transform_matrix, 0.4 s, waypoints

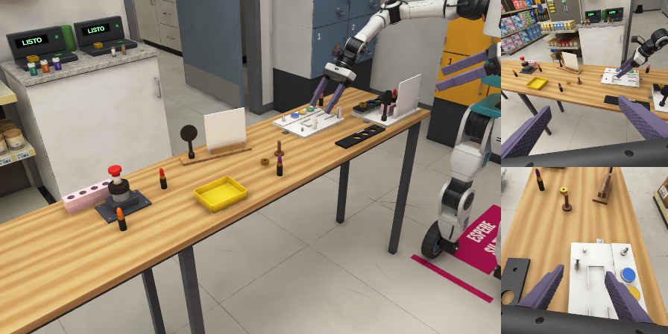R 523 -537 892, 59 -10 -80, -15 -99 1, 78. L 574 -57 1130, 32 -80 -50, -93 -37 0, 128. Base. Camera 1714 448 1531, -55 -66 -51, -75 66 -4
right matrix: 0.791 -0.155 0.592 0.523 -0.119 -0.988 -0.100 -0.537 0.600 0.009 -0.800 0.892; gripper: 0.078
left matrix: 0.187 -0.928 0.324 0.574 -0.463 -0.374 -0.804 -0.057 0.866 0.000 -0.499 1.130; gripper: 0.128
base: 0.000 0.000 0.000

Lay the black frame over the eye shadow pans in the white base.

right matrix: 0.817 -0.062 0.574 0.498 -0.048 -0.998 -0.040 -0.397 0.575 0.005 -0.818 0.874
left matrix: 0.187 -0.927 0.324 0.574 -0.463 -0.374 -0.803 -0.057 0.866 0.000 -0.500 1.130
